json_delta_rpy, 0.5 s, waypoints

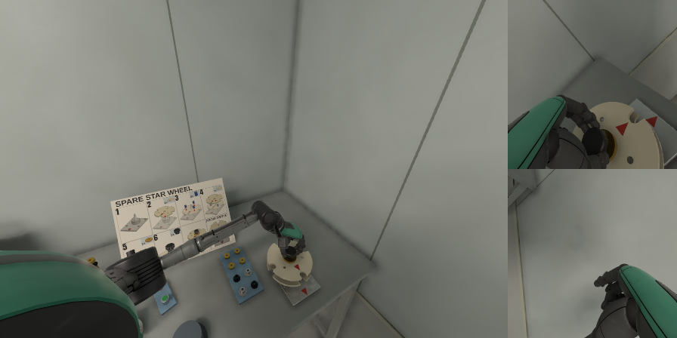R 211 -566 1134, 17 -33 -93, 98 15 13, 64, tips 15 -7 124, 15 101 125, 6 44 74, -10 41 66, -21 39 60. L 519 127 956, 0 0 -100, -72 70 0, 33, tips 18 -23 124, 24 -70 125, 5 -72 125, -10 -41 57, -22 -41 52. Base. Head 28 25. Camera 86 43 1489, 80 42 -43, 47 -88 -1

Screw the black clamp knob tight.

{"right": {"position": {"x": 0.7, "y": -0.5, "z": -0.4}, "thumb": {"thumb_x": -0.1, "thumb_y": -0.8, "thumb_z": -0.2}, "index": {"index_x": 0.0, "index_y": 0.4, "index_z": -0.2}, "middle": {"middle_x": 0.0, "middle_y": 0.0, "middle_z": 0.1}, "ring": {"ring_x": 0.0, "ring_y": 0.0, "ring_z": -0.8}, "little": {"little_x": 0.3, "little_y": -0.1, "little_z": 0.0}}, "left": {"position": {"x": 0.6, "y": 0.8, "z": -0.5}, "rotation": {"roll": 0.1, "pitch": -0.1, "yaw": -59.4}, "grip": 0.19, "thumb": {"thumb_x": -1.5, "thumb_y": -36.0, "thumb_z": -14.0}, "index": {"index_x": -2.3, "index_y": 18.0, "index_z": -6.0}, "middle": {"middle_x": 0.0, "middle_y": 18.0, "middle_z": -7.0}, "ring": {"ring_x": -1.1, "ring_y": -2.2, "ring_z": -1.6}, "little": {"little_x": 0.0, "little_y": -1.0, "little_z": -1.0}}, "base": {"forward": -0.1, "left": -0.2, "turn_left": -0.1}}
